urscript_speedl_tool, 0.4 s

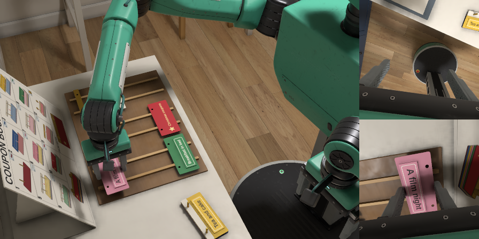R -179 1016 725, 0 100 1, -93 0 -37, 57. L 281 826 493, 0 100 0, -55 0 84, 110. Base. Camera 1059, 0 75 66, 100 0 0

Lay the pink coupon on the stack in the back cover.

speedl(in_tool([0.131, -0.131, -0.049, -0.01, 0.00, -0.11]), a=5) # right
rq_move(143) # right
speedl(in_tool([0.000, -0.001, 0.000, 0.00, 0.00, 0.00]), a=5) # left
rq_move(0) # left
set_base([0.000, 0.000, 0.000])
